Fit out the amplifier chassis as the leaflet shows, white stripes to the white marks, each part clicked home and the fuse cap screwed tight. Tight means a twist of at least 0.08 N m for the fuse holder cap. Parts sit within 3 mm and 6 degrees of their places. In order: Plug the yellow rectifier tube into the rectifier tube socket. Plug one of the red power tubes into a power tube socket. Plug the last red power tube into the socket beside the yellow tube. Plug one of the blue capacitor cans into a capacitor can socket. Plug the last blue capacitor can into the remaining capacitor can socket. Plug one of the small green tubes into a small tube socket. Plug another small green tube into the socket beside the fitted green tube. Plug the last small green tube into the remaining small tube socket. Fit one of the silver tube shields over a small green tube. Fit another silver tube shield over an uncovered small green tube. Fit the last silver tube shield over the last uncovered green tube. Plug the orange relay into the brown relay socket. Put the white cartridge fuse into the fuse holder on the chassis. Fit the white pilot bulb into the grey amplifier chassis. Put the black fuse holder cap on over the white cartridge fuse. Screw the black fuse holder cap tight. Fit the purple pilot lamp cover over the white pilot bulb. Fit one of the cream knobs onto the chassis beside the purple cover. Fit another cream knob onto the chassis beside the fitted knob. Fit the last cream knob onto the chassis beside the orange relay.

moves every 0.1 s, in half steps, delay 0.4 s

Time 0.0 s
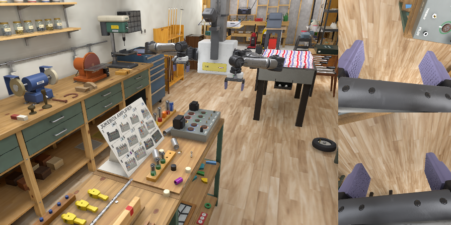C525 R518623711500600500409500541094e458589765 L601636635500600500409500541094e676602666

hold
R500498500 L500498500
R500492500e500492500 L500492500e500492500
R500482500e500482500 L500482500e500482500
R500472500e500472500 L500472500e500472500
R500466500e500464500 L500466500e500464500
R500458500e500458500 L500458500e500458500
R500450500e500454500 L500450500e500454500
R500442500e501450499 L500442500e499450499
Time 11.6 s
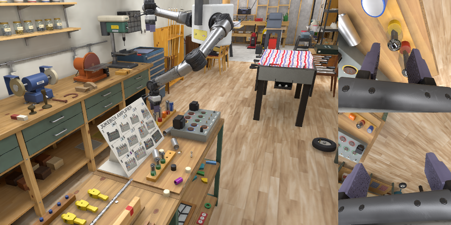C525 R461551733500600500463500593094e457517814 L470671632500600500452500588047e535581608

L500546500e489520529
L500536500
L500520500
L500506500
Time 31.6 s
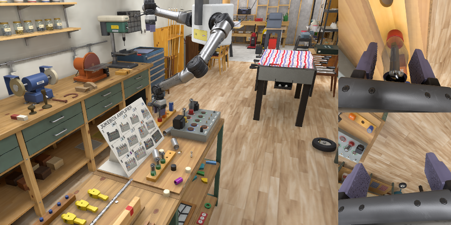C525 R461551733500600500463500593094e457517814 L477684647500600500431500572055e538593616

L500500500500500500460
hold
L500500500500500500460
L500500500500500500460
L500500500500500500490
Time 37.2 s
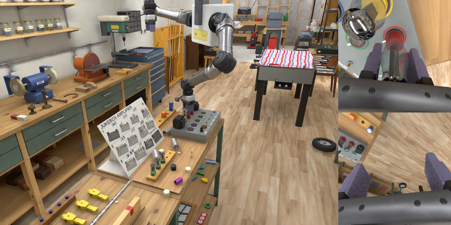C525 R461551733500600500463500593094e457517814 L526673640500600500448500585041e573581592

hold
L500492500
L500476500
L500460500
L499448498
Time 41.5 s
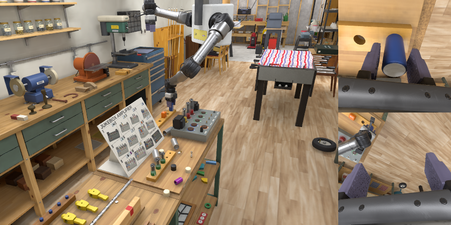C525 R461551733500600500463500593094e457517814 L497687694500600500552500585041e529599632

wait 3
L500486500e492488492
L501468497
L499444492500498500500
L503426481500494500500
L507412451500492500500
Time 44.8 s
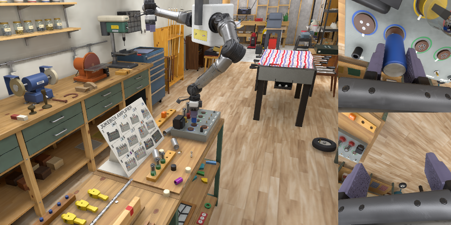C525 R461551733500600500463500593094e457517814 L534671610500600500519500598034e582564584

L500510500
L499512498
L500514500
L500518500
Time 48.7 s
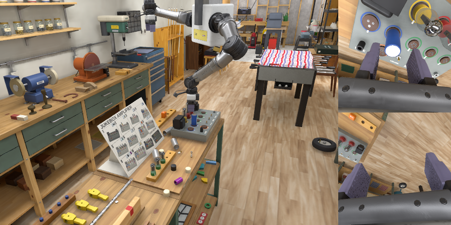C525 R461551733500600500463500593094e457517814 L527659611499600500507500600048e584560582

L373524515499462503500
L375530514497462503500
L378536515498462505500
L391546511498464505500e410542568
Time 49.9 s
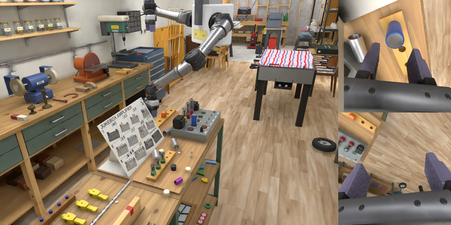C525 R461551733500600500463500593094e457517814 L465673618493600495441500581048e534581608

hold
L492510492490498513500
L486522489482498523500
L490540491484500523500
L493552499491502515500
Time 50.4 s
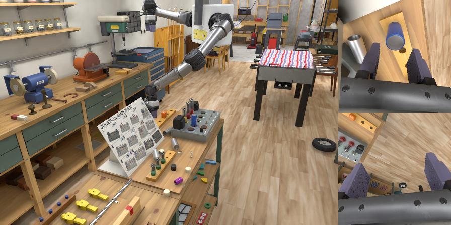C525 R461551733500600500463500593094e457517814 L464674617493600495441500581048e534581609

L497554499496500506500
L500546500
L500528500
hold
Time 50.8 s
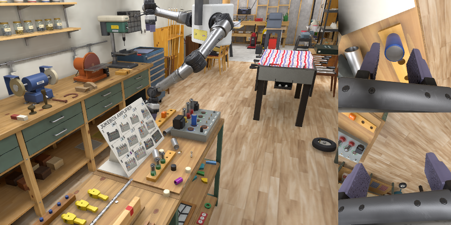C525 R461551733500600500463500593094e457517814 L462679616481597486441500581048e535584610

hold
L501498497500500500460
L502500499500500500460
L500500500500500500460
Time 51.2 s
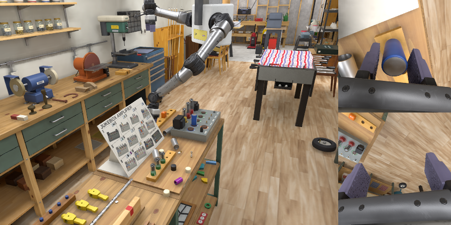C525 R461551733500600500463500593094e457517814 L462687616479597485441500580048e534590616

hold
L500500500500500500460
hold
hold
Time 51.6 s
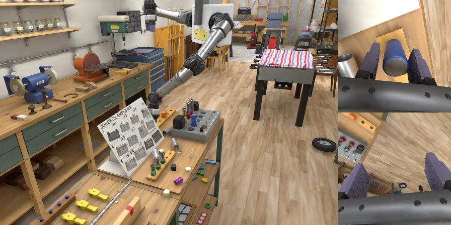C525 R461551733500600500463500593094e457517814 L462687616479597485441500580045e534590616

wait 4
L500486500e497486488
L500468500500502500500
L503446497500508500500
L513430494500516500500
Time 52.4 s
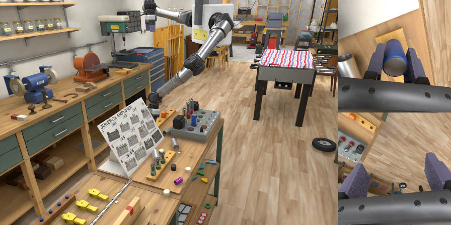C525 R461551733500600500463500593094e457517814 L462687616479597485441500580034e534590616

L538412487500524500500
L565402478500532500500e572426411
L594410469500536500500e592422411
L609426465502536499500
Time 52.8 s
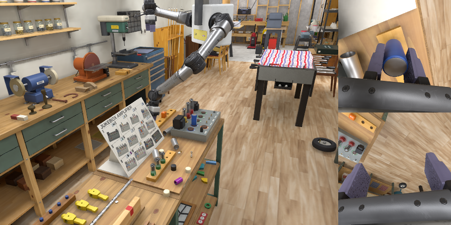C525 R461551733500600500463500593094e457517814 L462681616479597485442500582034e535585611

L620442464501536497500
L625452462501536497500
L628466458502538499500
L630480458502538499500
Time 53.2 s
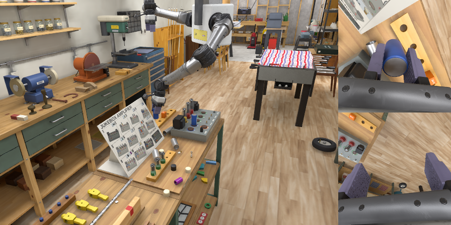C525 R461551733500600500463500593094e457517814 L474662612476596489461500592034e549571594

L629508460500536500500
L620538464500536500500
L591572473500534500500e531504501
L557590481499530498500e489522505
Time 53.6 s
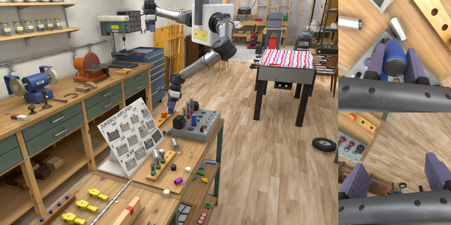C525 R461551733500600500463500593094e457517814 L499652604475597496485500599034e573560583

L525578491500522500500e472530506
L512554497500516500500
L504526498
hold
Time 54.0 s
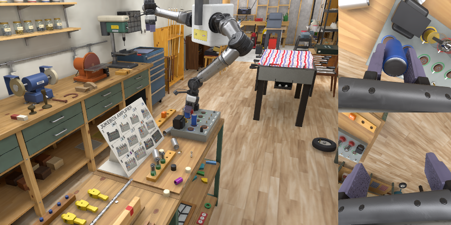C525 R462551733500600500463500593094e457517814 L524659596474597503511500599034e590555581

hold
hold
L499502498
L500506500
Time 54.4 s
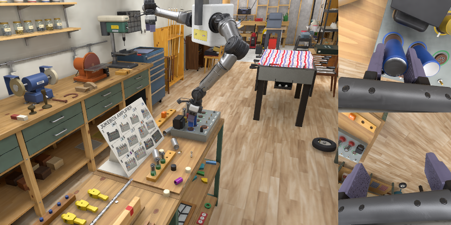C525 R461551733500600500463500593094e457517814 L527671595475597506523500597034e585560582

L500508500
L502508499
L499510498
L500514500
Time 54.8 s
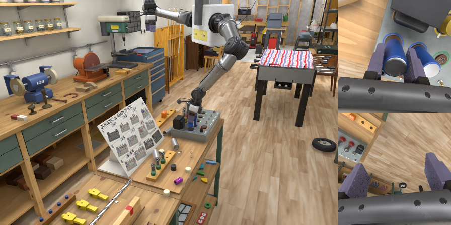C525 R461551733500600500463500593094e457517814 L527672595475597506523500597034e585561583

L500514500
L500518500
L500520500
L500522500
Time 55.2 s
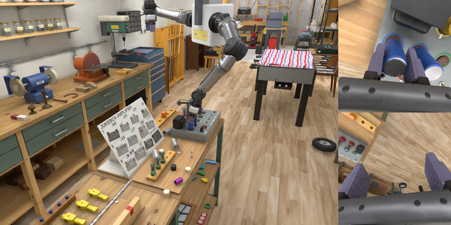C525 R461551733500600500463500593094e457517814 L527674595475597506523500597034e584562583

L498524501
L498520501
hold
L500518500
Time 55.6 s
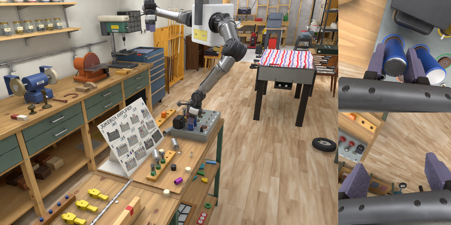C525 R461551733500600500463500593094e457517814 L527676595475597506523499597034e583564583

L500512500
L500504500
L500502500
hold
L500502500
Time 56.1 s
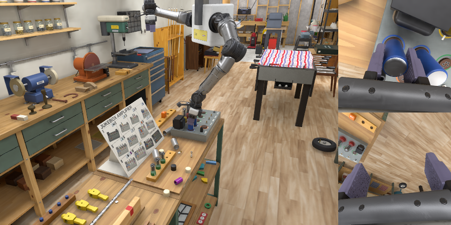C525 R461551733500600500463500593094e457517814 L527676595475597506523500597034e583564583

hold
hold
L500500500
L500498500
hold
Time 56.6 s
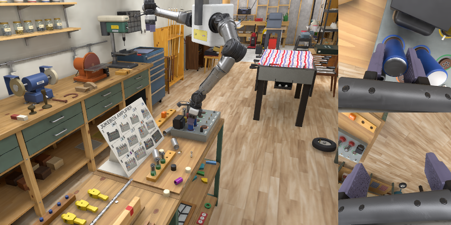C525 R461551733500600500463500593094e457517814 L527676595475597506523500597034e583564583

hold
L500498500499500498514
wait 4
L500500500
L500492500
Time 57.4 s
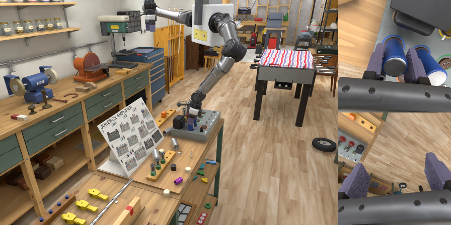C525 R461551733500600500463500593094e457517814 L527676595475597506523500597040e583564583

L500476500
L500460500
L500448500
L500446500
L500450500
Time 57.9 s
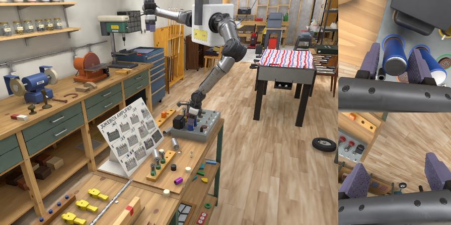C525 R461551733500600500463500593094e457517814 L527675595476597506523500597048e583563583

L500466500
L500484500
hold
hold
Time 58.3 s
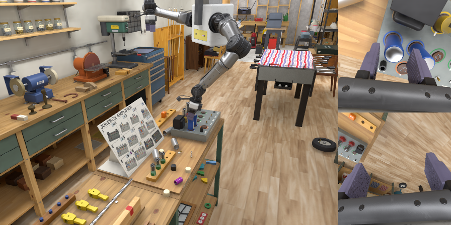C525 R461551733500600500463500593094e457517814 L527666595476597505523500597048e589557582

hold
B501502500
B506507500
B515514500
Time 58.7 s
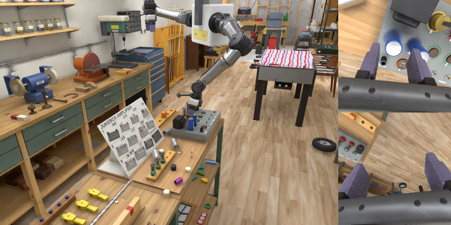C525 R461551733500600500463500593094e457517814 L527661595476597506523500597048e591555581

B524523500
B531531500
B537537500
B542541500
B546545499
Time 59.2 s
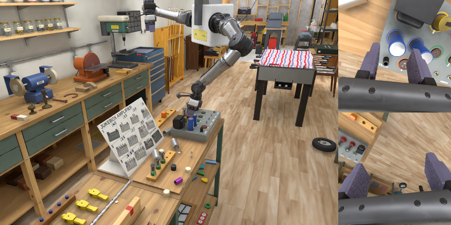C525 R460551730500600500463500593094e455517810 L526661592476597506523500597048e590555578

B548548499
B550550500
B550550500
B548548500
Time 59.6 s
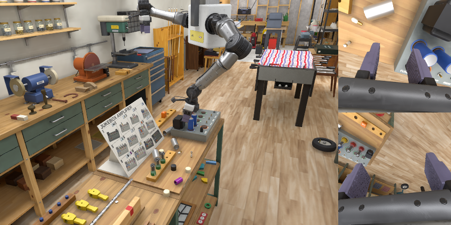C525 R452551711500600500463500593094e447517792 L517661573476597506523500597048e581555559

B545545499
B541540500
B536535500
B530530500
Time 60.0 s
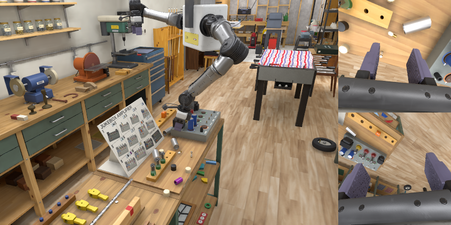C525 R440551684500600500463500593094e435517765 L505661547476597506523500597048e570555533

B523523499
B516515500
B507507500
hold
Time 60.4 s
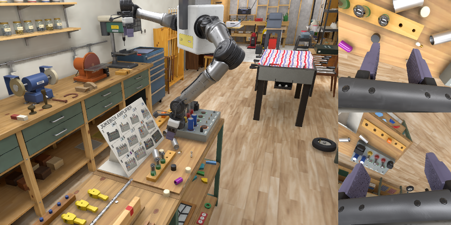C525 R429551660500600500464500593094e424517739 L494661522476597506523500597048e558555507

hold
hold
hold
hold
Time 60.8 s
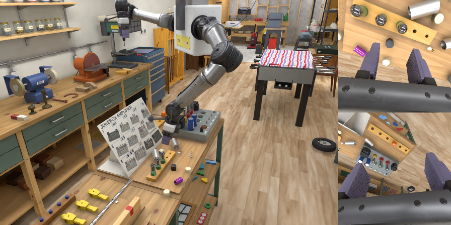C525 R426551653500600500464500593094e421517734 L491661515476597506524500597048e555555501

hold
L494500505499486498492
L486502508499468494500
L479510516501446487500
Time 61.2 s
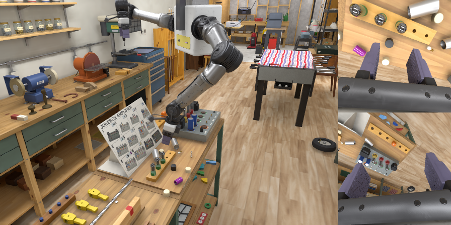C525 R426551653500600500464500593094e422517734 L491661516476597506524500597048e556555501

L476522520501430482500
L478532519501422482500
L483540516503418483500
L491544510508418483500e454538514
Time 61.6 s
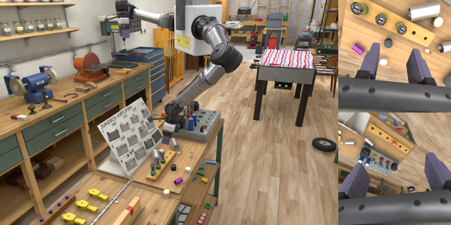C525 R426551653500600500464500593094e422517734 L490661516477597503513500599048e554556502

L496546506511422484500
L497536503509438490500
L502526504506454493500
L501514502503476497500
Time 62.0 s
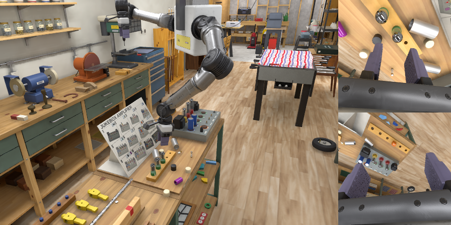C525 R426551653500600500464500593094e422517734 L486667520490599496461500592040e546564504

hold
hold
hold
L501514502
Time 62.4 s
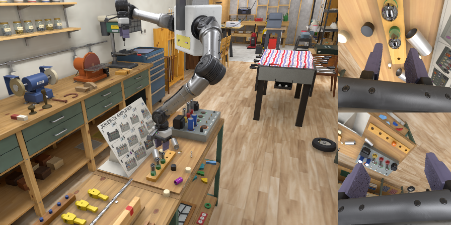C525 R426551653500600500464500593094e422517734 L485675521500600499424500565040e540570506

L501530502
L502546504
L501550502
L500546500
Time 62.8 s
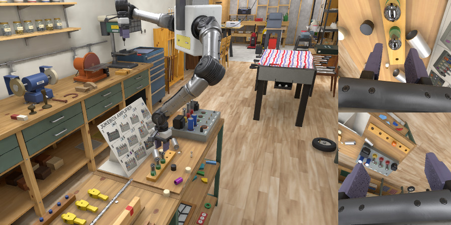C525 R426551653500600500464500593094e422517734 L485676521500600500422500563040e540570506

L500538500501500502500
L500522500
hold
hold
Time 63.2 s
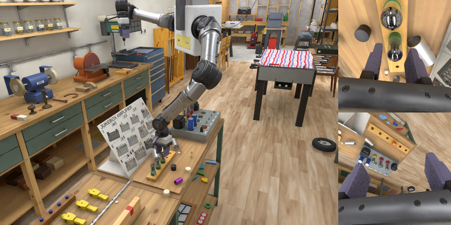C525 R426551653500600500464500593094e422517734 L485685522500600500422500563040e537576509

L500498500500500500460
L500500500
hold
hold
hold
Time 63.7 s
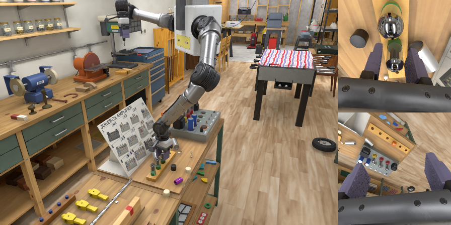C525 R426551653500600500464500593094e422517734 L485689522499600500422499563040e536579511

hold
hold
hold
L500486500
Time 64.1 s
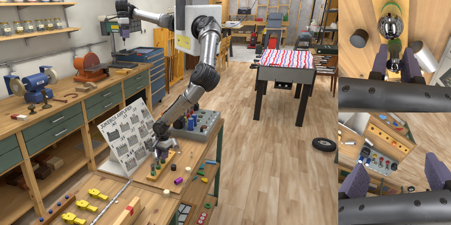C525 R426551653500600500464500593094e422517734 L485689522500600500422499563025e536579511

L503468501500502500500e505476487
L510448509500504500500
L526436519500508500500
L558436546500514500500
L586444569502516499500
L604458585501518497500
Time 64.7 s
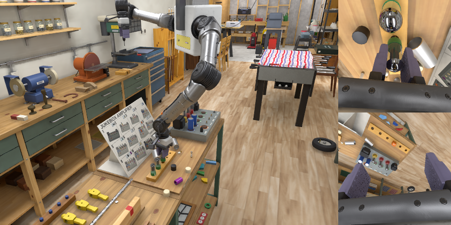C525 R426551653500600500464500593094e422517734 L486685522499600500423500563024e536577510

L608470590501518497500
L609480592500518500500e548490498
L610486593500518500500
L605488598502520499500
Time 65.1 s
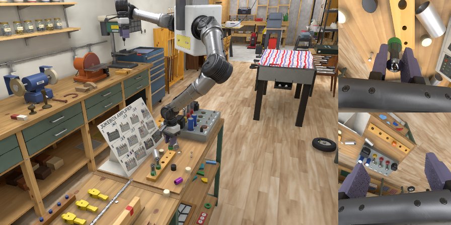C525 R426551653500600500464500593094e422517734 L499672532500600500429499570024e547568505

L600490602502518499500
L593490610500518500500
L585488616500518500500e501554522
L574488620500518500500e490570531
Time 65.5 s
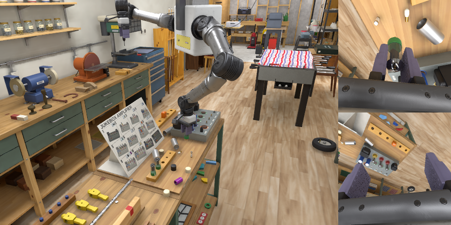C525 R426551653500600500464500593094e422517734 L521668551500600500439500579024e558566504

L564488625502518499500e484586542
L557490632502518499500e477604561
L545490635500518500500e471616577
L533488637500518500500e468620595
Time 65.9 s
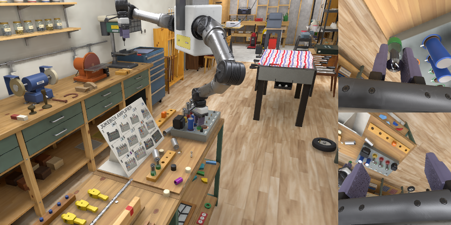C525 R426551653500600500464500593094e422517734 L539665574500600500450500587024e562574508

L526488642499518498500e469620612
L517490641499518498500e469610628
L512494644500520500500e472598639
L511502642502520499500e476584642
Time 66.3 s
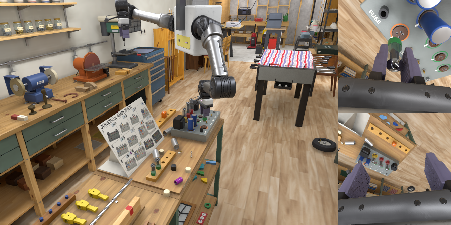C525 R426551653500600500464500593094e422517734 L550663601500600500461500592024e557594519

L511510637502518499500e480568642
L511528627500516500500e484548632
L508544610500516500500e489530612
L505548570502512499500e492516569
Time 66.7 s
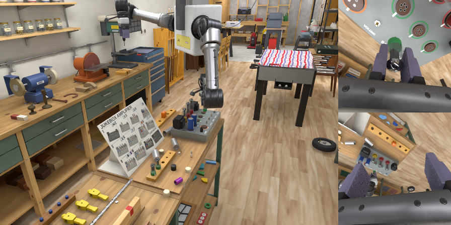C525 R426551653500600500464500593094e422517734 L554661631500600500474500597024e551617545

L503542531502508499500e493506529
L501526506
L500512500
hold
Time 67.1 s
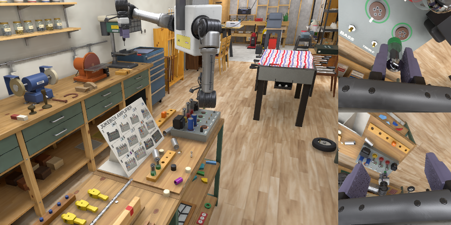C525 R426551653500600500464500593094e422517734 L556668656500600500486500599024e548628572

hold
L499502498
L497506499
L497510499
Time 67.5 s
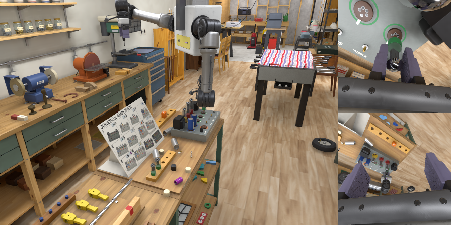C525 R426551653500600500464500593094e422517734 L556673658501600501488499599024e547629576

L499510498
L500510500
L500512500
L500516500
L500524500500500500500
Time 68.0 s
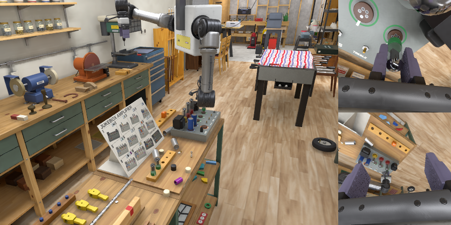C525 R426551653500600500464500593094e422517734 L556674658500600501488500599024e547629576

L500530500
L500538500
L499540498
L498538501
L497536499
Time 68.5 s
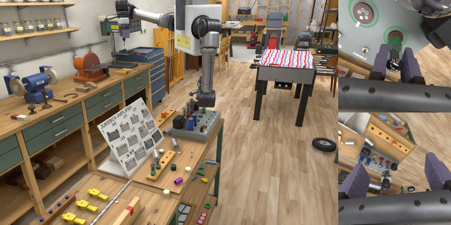C525 R426551653500600500464500593094e422517734 L556675658500600500488500599025e547629576

L498532501
L501508497
L501492497
L501490497
